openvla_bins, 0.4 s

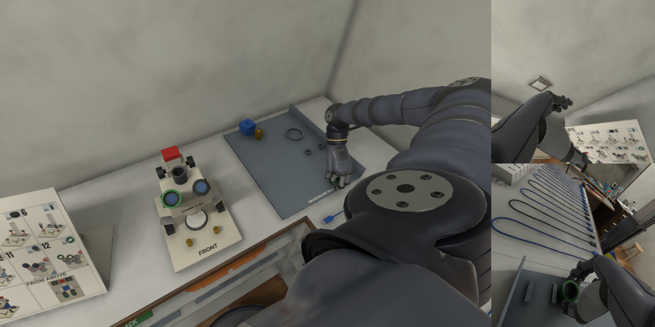R 307 56 760, 0 64 77, 12 77 -63, 30, tips 16 24 124, 24 69 125, 6 68 125, -10 40 64, -21 39 57. L -475 -8 267, 0 64 77, 65 59 -49, 96, tips 15 12 123, 21 -106 124, 4 -106 125, -13 -107 122, -28 -104 102. Base. Head -40 50. Camera 644, 0 -64 -77

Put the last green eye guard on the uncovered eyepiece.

128 126 126 128 128 128 39 127 129 129 128 126 128 128 126 128 128 128 125 128 128 127 128 128 128 128 128 128 255 128 128 128 128 128 128 128 128 128 128 128 128 128 128 128 128 128 128 128 128
